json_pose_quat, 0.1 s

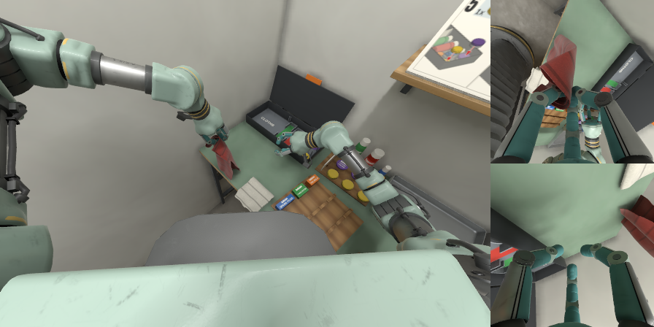R 561 -184 905, 40 53 -75, 4 80 59, 32, tips 0 -24 146, 20 12 146, -21 12 147. L 509 59 1043, 21 -25 -95, 97 19 16, 0, tips 0 6 147, 8 -7 148, -5 -2 147. Base. Head -3 56. Camera 97 -5 1492, 55 -3 -83, -5 -100 0
{"right": {"position": [0.561, -0.184, 0.905], "rotation": [0.189, 0.082, 0.930, 0.303], "gripper": 0.032, "thumb": [0.000, -0.024, 0.146], "index": [0.020, 0.012, 0.146], "middle": [-0.021, 0.012, 0.147]}, "left": {"position": [0.509, 0.059, 1.043], "rotation": [0.162, 0.635, 0.754, -0.028], "gripper": 0.000, "thumb": [0.000, 0.006, 0.147], "index": [0.008, -0.007, 0.148], "middle": [-0.005, -0.002, 0.147]}, "base": [0.000, 0.000, 0.000], "head": [-0.053, 0.979]}

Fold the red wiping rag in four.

{"right": {"position": [0.560, -0.184, 0.906], "thumb": [0.000, -0.024, 0.147], "index": [0.021, 0.012, 0.146]}, "left": {"position": [0.492, 0.081, 1.051], "rotation": [0.125, 0.639, 0.759, -0.023], "gripper": 0.040, "thumb": [0.000, -0.022, 0.127], "index": [-0.027, 0.015, 0.116], "middle": [0.027, 0.016, 0.116]}}
